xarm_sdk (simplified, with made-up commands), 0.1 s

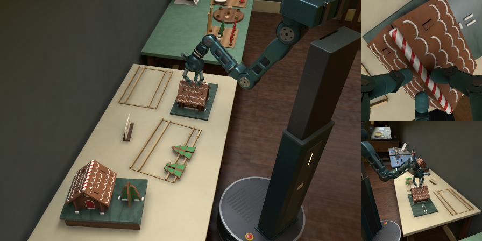R 484 167 167, 0 0 -100, -42 -91 0, 28, tips 0 -22 152, 19 11 152, -20 11 152. Base. Camera -675 1157 1284, 58 -45 -68, -61 -79 0
arm.set_servo_cartesian([484.1, 167.3, 167.5, 179.9, -0.2, -24.8])
arm.set_gripper_position(163)
arm.move_thumb(0.0, -22.4, 152.2)
arm.move_index(19.4, 11.2, 152.1)
arm.move_middle(-19.6, 11.3, 152.3)
base.move(0.0, 0.0, 0.0)

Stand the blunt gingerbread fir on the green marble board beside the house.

arm.set_servo_cartesian([484.1, 167.3, 187.4, 179.9, -0.2, -24.8])
arm.move_thumb(0.0, -22.1, 152.1)
arm.move_index(18.7, 11.0, 152.0)
arm.move_middle(-20.4, 11.5, 152.3)
